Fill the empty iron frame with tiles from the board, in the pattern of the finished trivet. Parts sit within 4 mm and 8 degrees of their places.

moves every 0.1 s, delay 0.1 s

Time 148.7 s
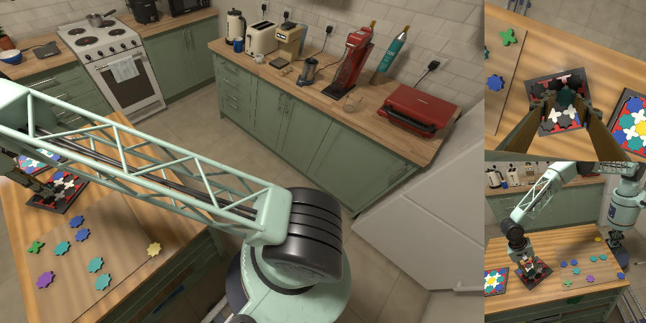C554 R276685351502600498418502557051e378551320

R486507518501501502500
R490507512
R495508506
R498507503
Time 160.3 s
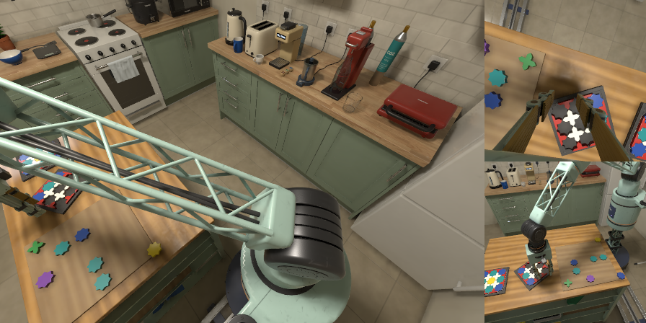C554 R287685325498600500421498562060e382531306

R541500460499502498500
R541501461499502498500
R540503461499502497500
R538505463499502497500
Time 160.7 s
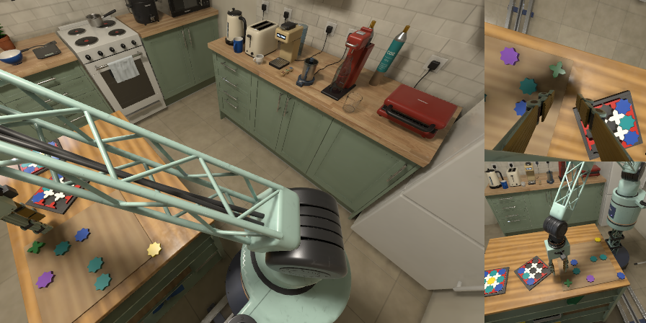C554 R304685309497600501423497564060e388516296

R533506467499502497500
R528507474
R521509479499501498500
R515509485499501498500
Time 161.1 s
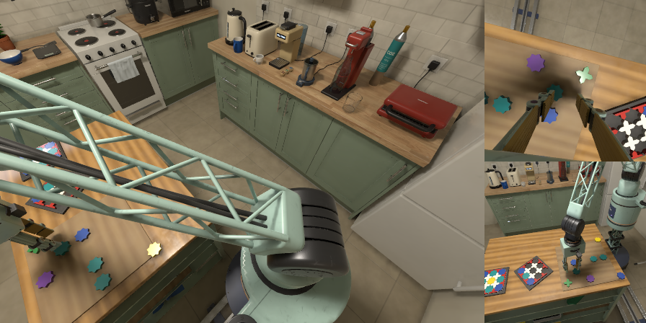C554 R319687294499600501425498566060e392508287

R509509491
R504507496
hold
hold
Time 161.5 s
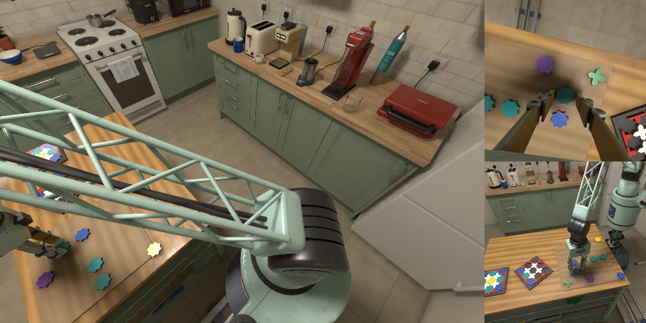C554 R323690290500600500425499566060e391509285

hold
hold
R500504500
R500507500
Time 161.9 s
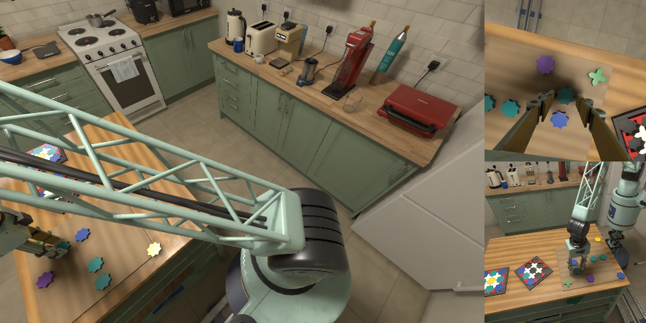C554 R322690290500600500425500566060e391510285

R500509500
R500507500
R500504500
hold
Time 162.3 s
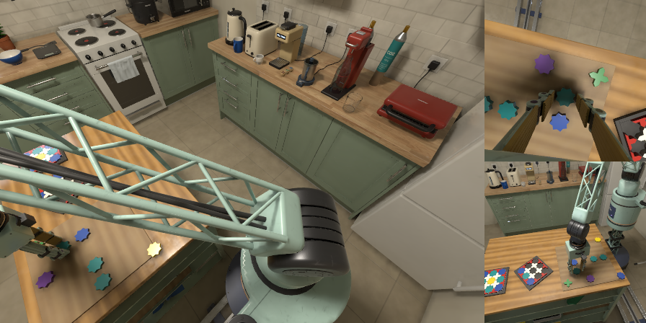C554 R322694290500600500425500566060e389512286

hold
R500500500500500500480
hold
hold
hold
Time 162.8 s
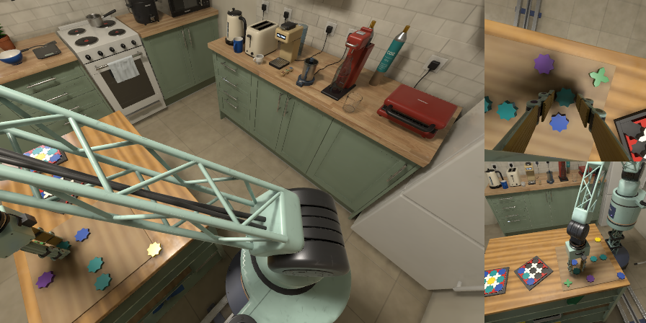C554 R322694290500600500425500566054e389512286

hold
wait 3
R500494499
R499487501
R496483510
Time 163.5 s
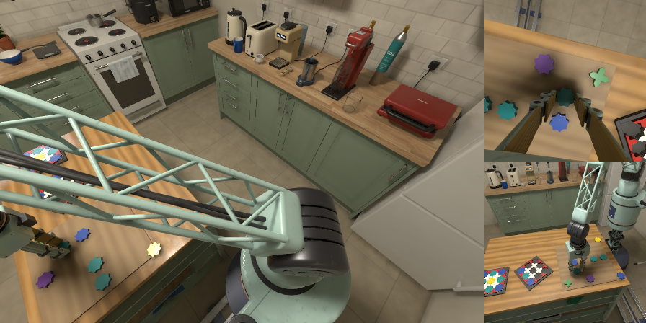C554 R323692290500600500425500566051e390510285

R491485521
R485489534499499500500
R480491545500498500500
R477494552500498500500
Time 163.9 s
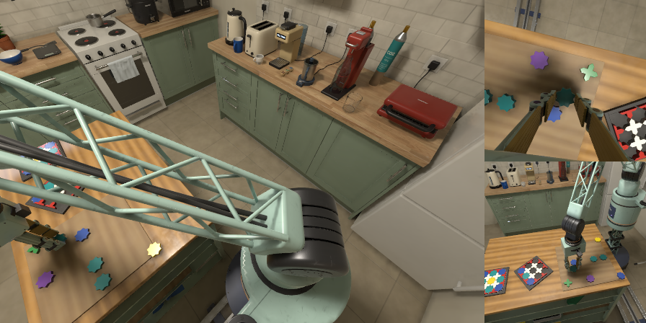C554 R319687298500600500425500566051e391509291

R476496553501498501500
R477497553501498501500
R476498554
R476499554501498501500
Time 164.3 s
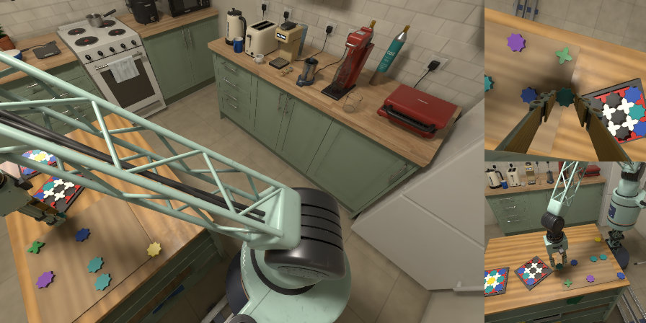C554 R309685320501600499423502564051e389516304

R476501554
R476501554502498502500
R476502553502498502500
R478503550502498502500
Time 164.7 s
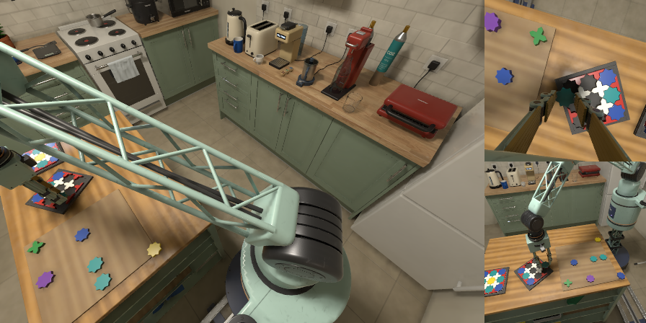C554 R300684342502600498421503562051e387527317

R479504546502498502500
R482505539
R485505532501499502500
R489506523
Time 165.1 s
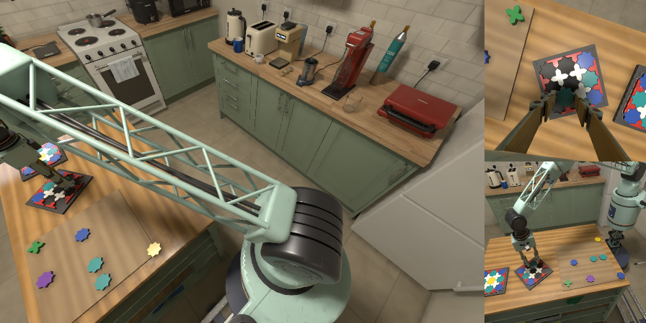C554 R291686362502600499420502559051e385540328

R493507515
R497508507
R499507503
R500505500
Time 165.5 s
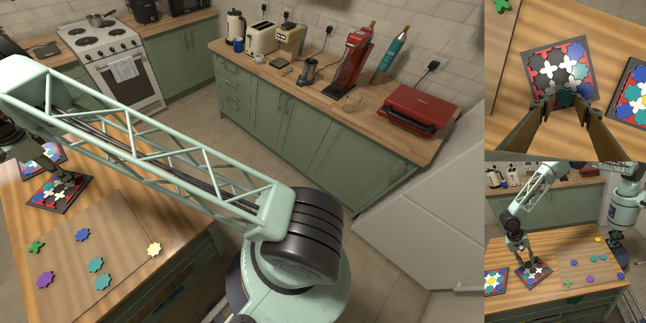C554 R288688369500600499419501559051e384546332

R500503500
hold
hold
hold
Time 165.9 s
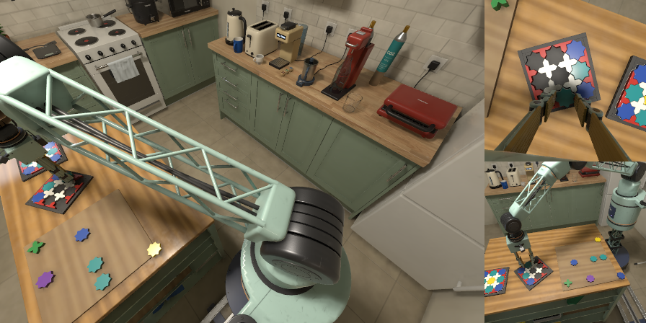C554 R288690369500600500419500559051e384547332

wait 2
R499500499501499500500
R499501499501499499500
R499502499
R500503500
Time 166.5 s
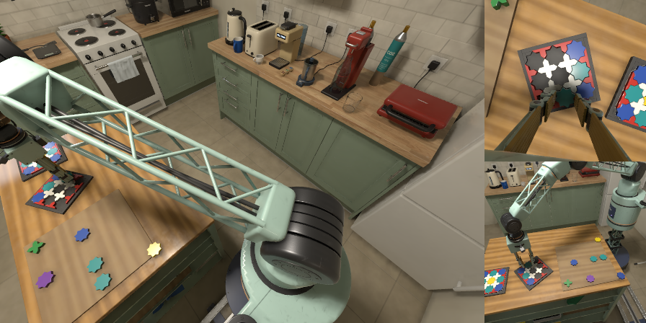C554 R288690369500600500419500558051e383547332

R500504500
R500505500
R500505500
R501504499
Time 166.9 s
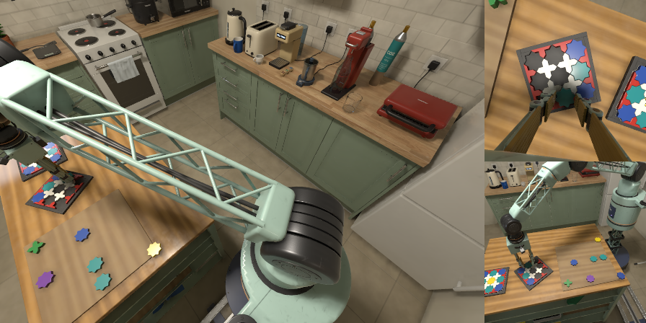C554 R288692369501600500419501558051e383549332

R500502500
R500501500
hold
hold
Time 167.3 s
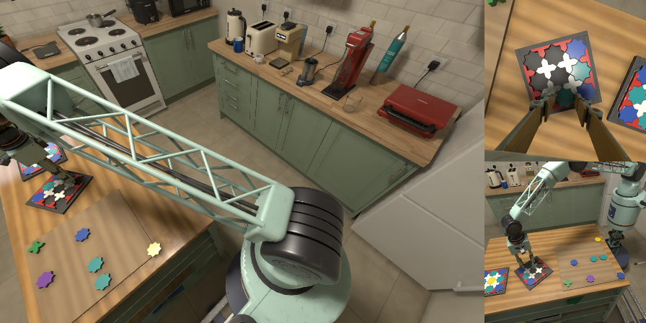C554 R288693369501600500419501558051e383550332

R500500500500500500510
R500501500500500500507
hold
hold
R500496500
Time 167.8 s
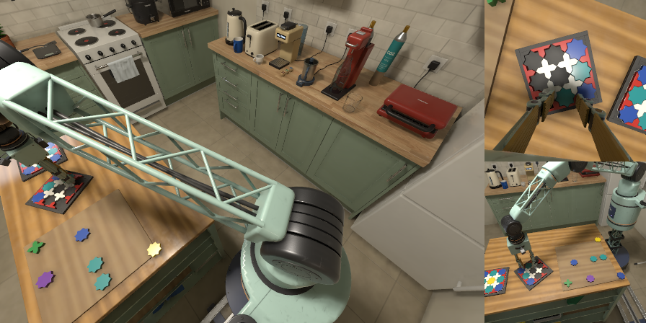C554 R288693369501600500419500558058e383550332

R500491500
R505487497
R513488492500499500503
R523489485500498500500
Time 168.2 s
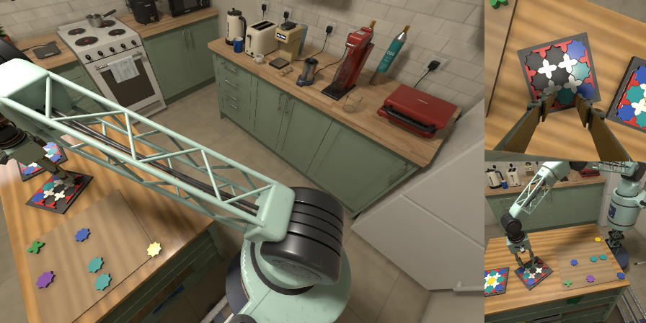C554 R289690368501600500419500558058e384544331

R534491478500497500500
R542492473500497499500
R546493470499497499500
R547495470499497498500
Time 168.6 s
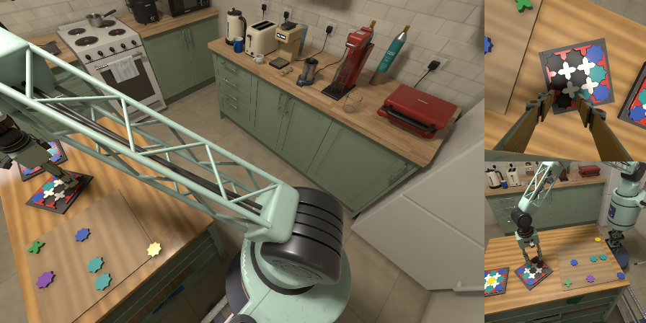C554 R301687360499600501417499555061e389529327

R548497470499497498500
R548497470499497498500
R548498470499497498500
R548498470499497497500
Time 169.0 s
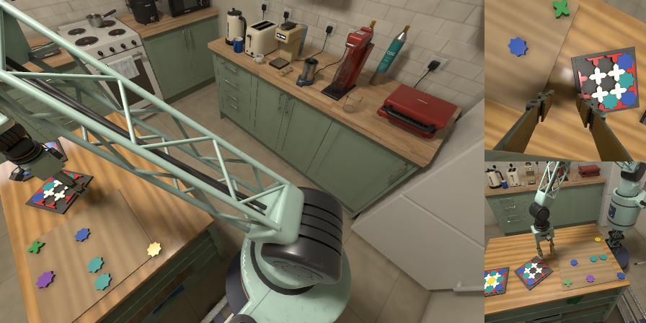C554 R321685348498600501414498552061e397512321

R547499469499497497500
R547499469499496497500
R548500470498496497500
R548500470498497498500
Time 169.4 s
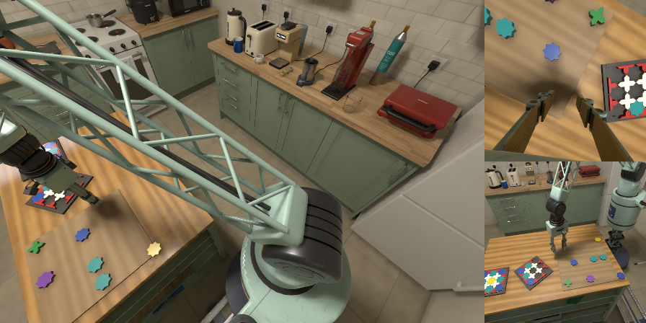C554 R341684335498600502412498547061e403500315

R548501470499497498500
R548501469499497498500
R547501470499497497500
R547502470499497497500
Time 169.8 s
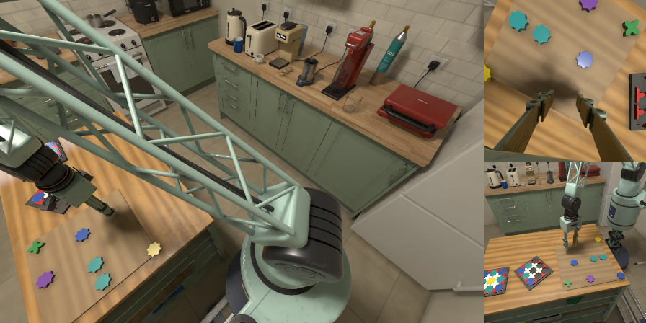C554 R361684322498600501410498543061e408492309

R547502469499497498500
R548502470499497498500
R547503470499497498500
R547504471499497498500
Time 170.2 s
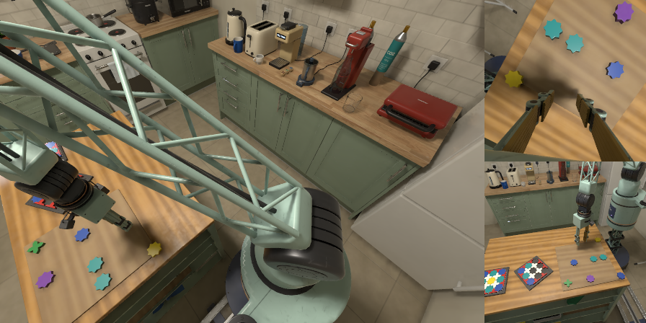C554 R381685309498600501408498539061e411486302

R546504471499497498500
R544505473499496498500
R539506476499496498500
R533507480500497498500
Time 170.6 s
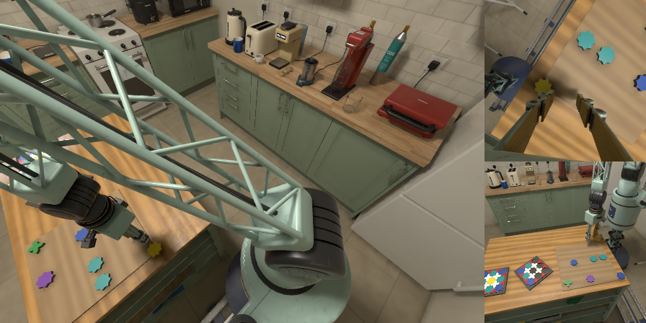C554 R402687296498600500406498534061e412484293

R526507483
R518508487499499498500
R511507492
R505505496
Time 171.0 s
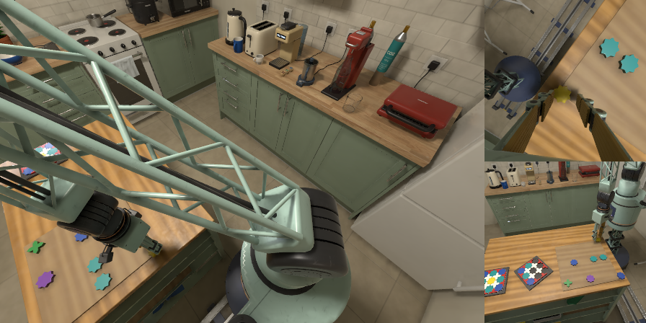C554 R411689290499600501405499532061e409486289

hold
R501501500
hold
hold
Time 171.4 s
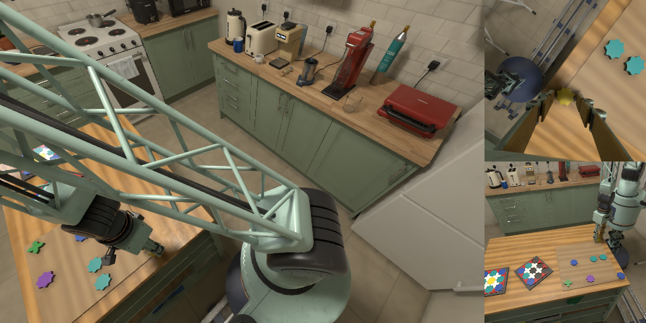C554 R413690288500600500405500531061e408488289

R499504500
R499507500500499500500
R499509500
R500507500
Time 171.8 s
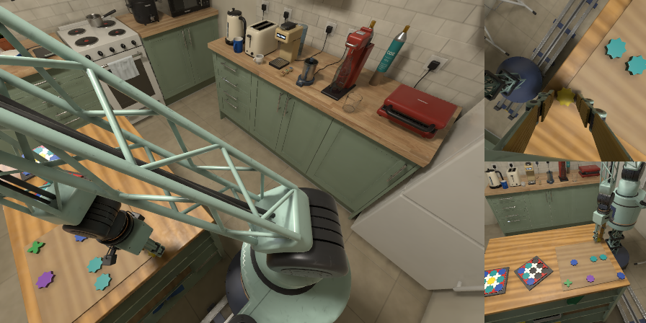C554 R413692289500600500405500531061e406489289

R500504500
hold
hold
R500500500500500500479
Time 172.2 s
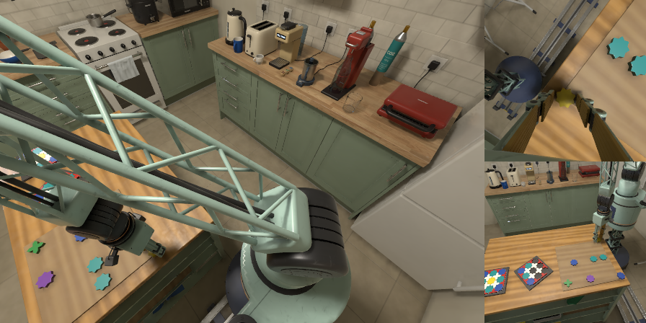C554 R413694289500600500405500531061e404492290

hold
hold
hold
hold
hold
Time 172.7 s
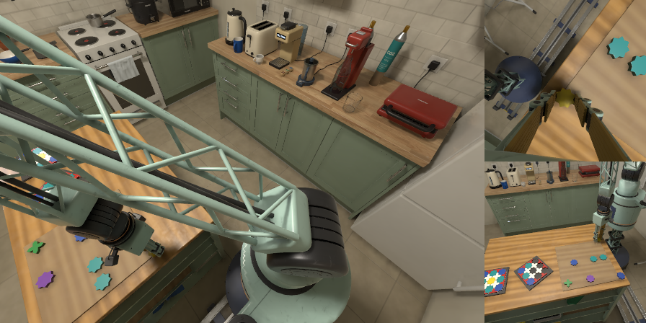C554 R413694289500600500405500531051e405492290

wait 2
R500493500
R499487501
R491485505500501500500
R479488511500502500500
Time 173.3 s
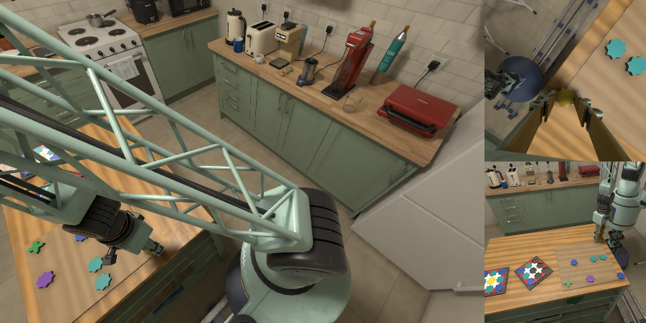C554 R412690289500600500405500531051e407489290

R466491517500503499500
R458492522500503500500
R451494525500503501500
R449496525500504502500
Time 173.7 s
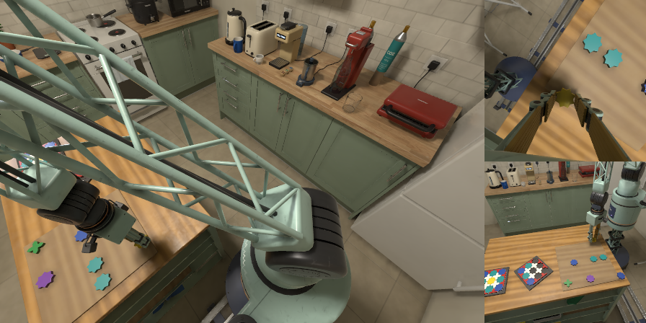C554 R398687296501600500406501534051e411485294

R449497526500504502500
R449497527501504502500
R449498527501503502500
R449499526501503502500
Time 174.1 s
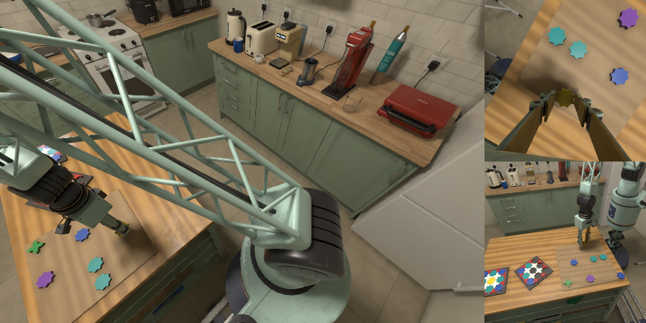C554 R376685307502600499408502540051e410487300

R449499526501504502500
R449499527501504502500
R449499526501504502500
R449500526501503502500
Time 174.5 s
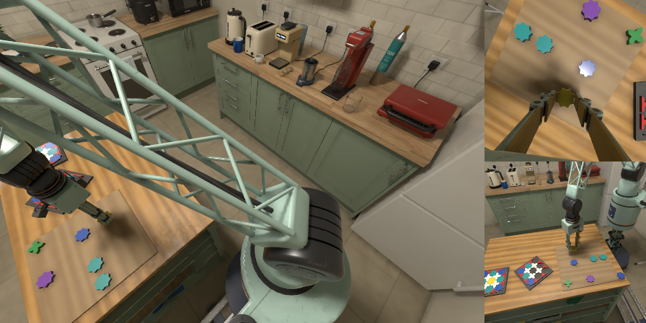C554 R352685320502600498411503545051e404496307

R449500526502503503500
R448501527502503503500
R449502526501504502500
R449502526501504502500
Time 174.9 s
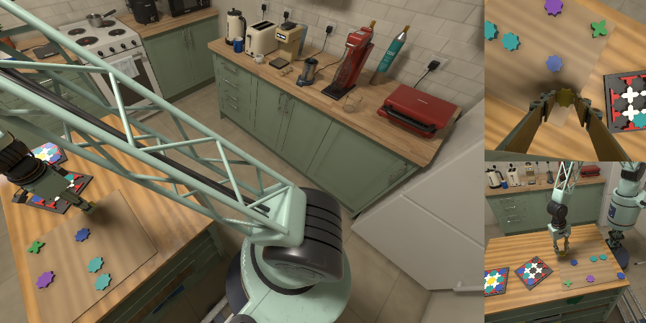C554 R334684330502600499413502549051e400503311

R449502526501504503500
R449502526501503503500
R448502526501503503500
R449503526501503503500
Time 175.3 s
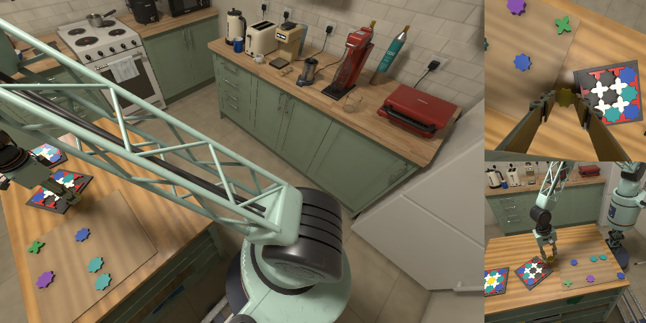C554 R312685341502600499415503553051e393516316

R452504524501504503500
R456505522501504503500
R462505519502503503500
R469505516502502502500
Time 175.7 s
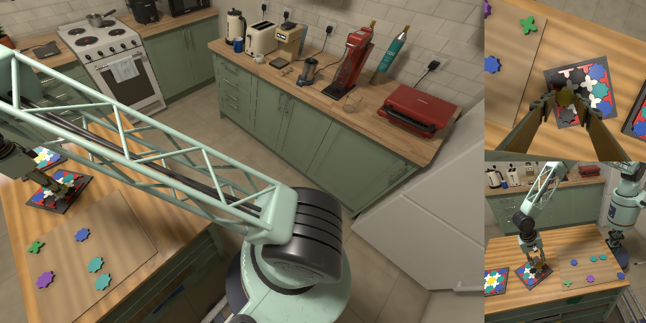C554 R293686350502600498418503558051e386533321

R478506511
R484507508
R492507504
R497507501
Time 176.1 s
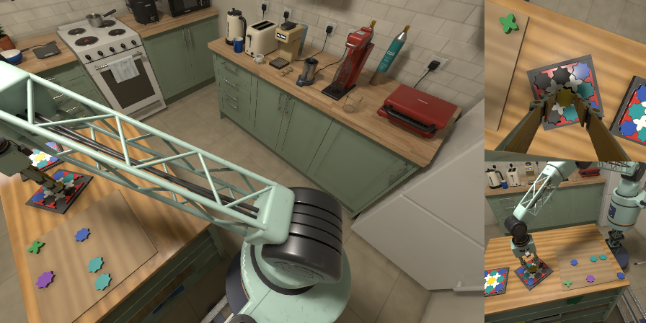C554 R284688355501600500419501559051e381544323

R501507499
R501504499
hold
hold
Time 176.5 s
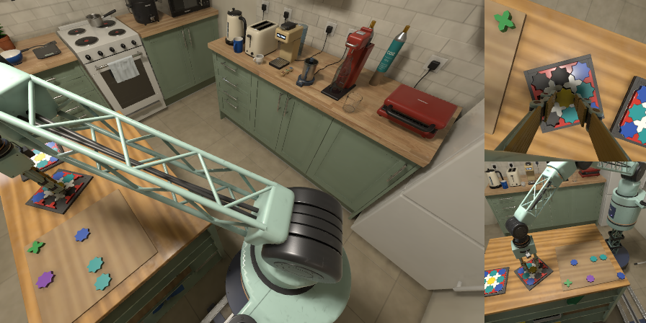C554 R285690355500600500419500559051e381545323

hold
R499500500
R499501499501500499500
R499502499
R500503499
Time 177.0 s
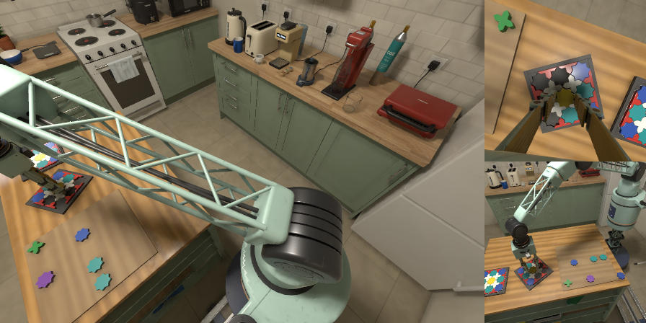C554 R284690355501600500419500559051e381546323

R500504500
R500504500
R500504500
R500503500
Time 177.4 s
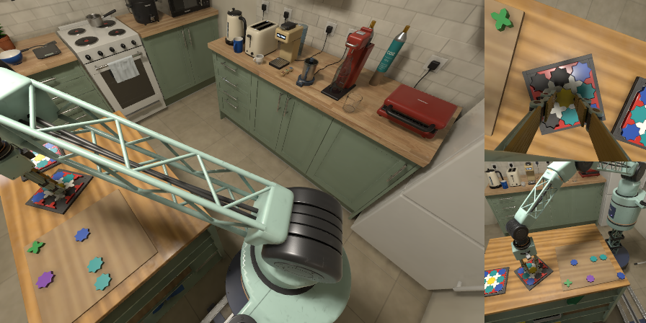C554 R284692355501600501419500559051e380547323

R500502500
hold
hold
hold
R500500500500500500510
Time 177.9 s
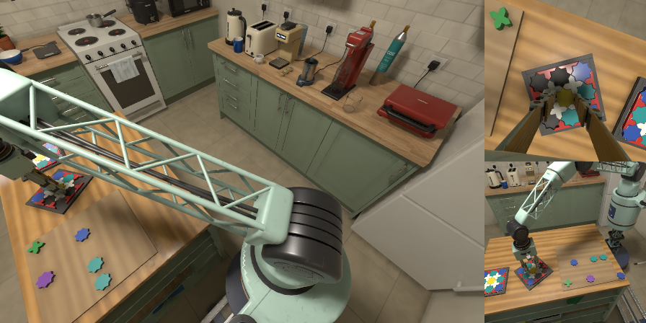C554 R284693355501600501419500559051e380548323

R500500500500500500507
hold
hold
R500497500
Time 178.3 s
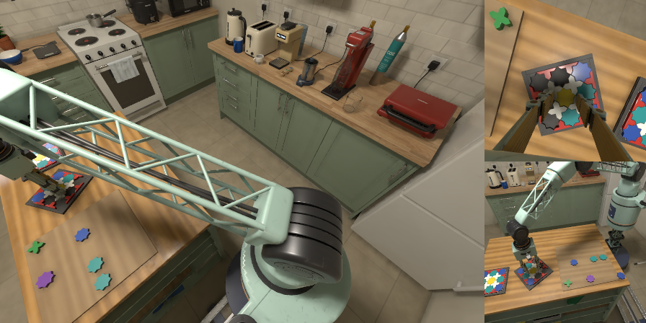C554 R284693355501600501419500559058e380548323

R500491500
R504487497
R510487491500501500500
R518489481500502500500
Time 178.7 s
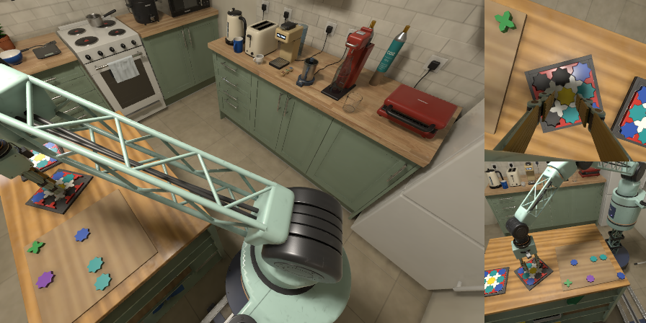C554 R286689353501600501419500559058e382542322

R527491472500503500503
R534492465500503499500
R538494462499503499500
R539495461499503499500
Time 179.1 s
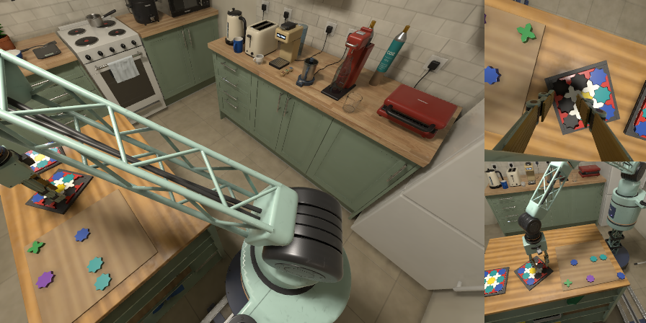C554 R297686342499600501421499562061e385530317

R540496460499503498500
R538497459499504498500
R538499460499504498500
R539499461499503498500
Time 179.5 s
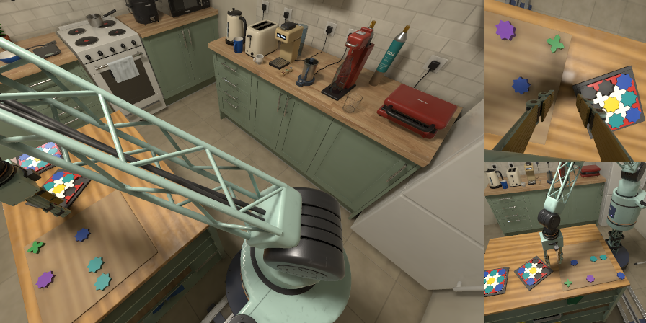C554 R315684323498600502425498566061e393511305

R539500461499503498500
R539501460498503498500
R539501460498503498500
R539502460499503498500
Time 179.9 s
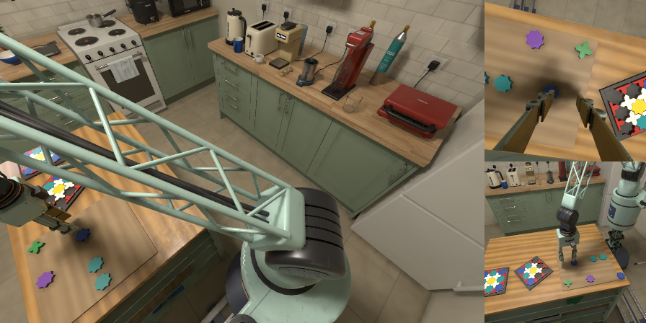C554 R329684308498600501428498569061e396503298

R539502461499503498500
R539503460499503498500
R538504462498503498500
R535505464498503498500
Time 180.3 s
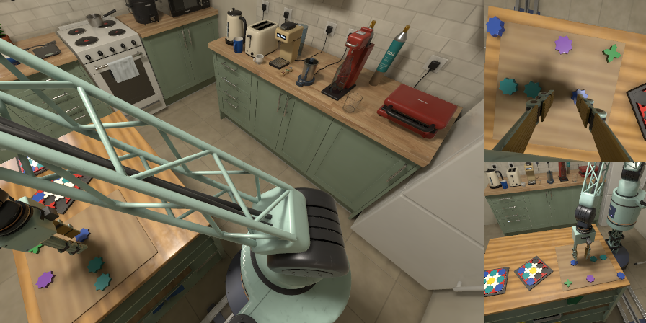C554 R346685292498600501431498572061e400496287

R531506468499503498500
R525507474499503498500
R520507479499503498500
R514508486
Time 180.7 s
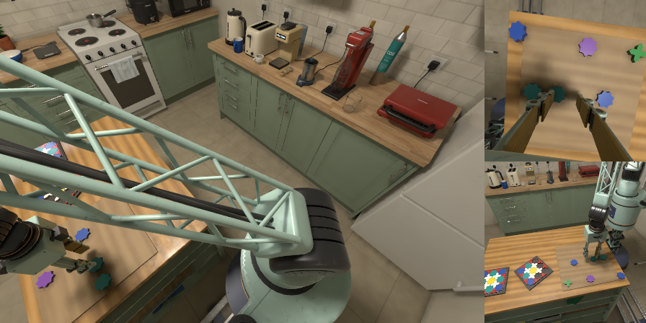C554 R358688279498600501434498575061e402493279

R509507491
R504506496
R501503499
hold
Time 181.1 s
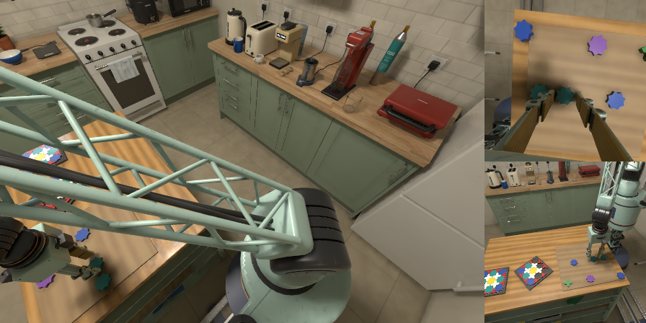C554 R361690276500600501435499576061e401494275

hold
hold
R500504500
R500507500
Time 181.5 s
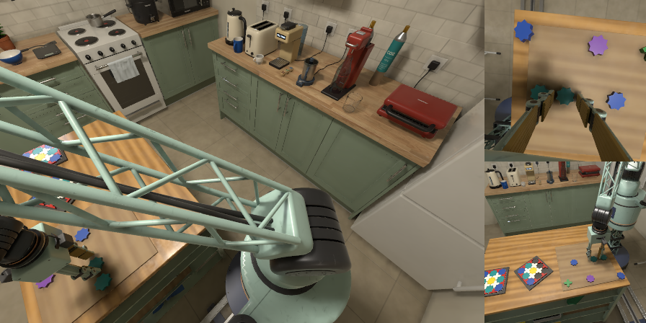C554 R361691276500600500435500576061e401495276

R500509500
R500507500
R500504500
hold
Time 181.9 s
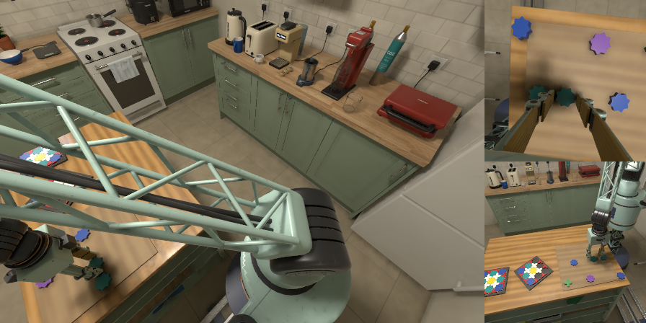C554 R361694276500600500435500576061e399497276

R500500500
R500500500500500500479
hold
hold
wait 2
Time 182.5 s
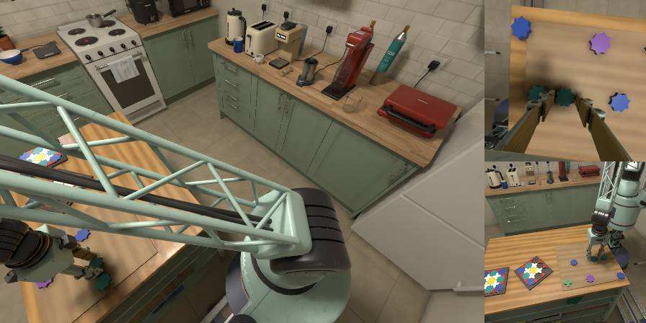C554 R361694276500600500435500576052e399497276

hold
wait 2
R500493500
R498487501
R492484506
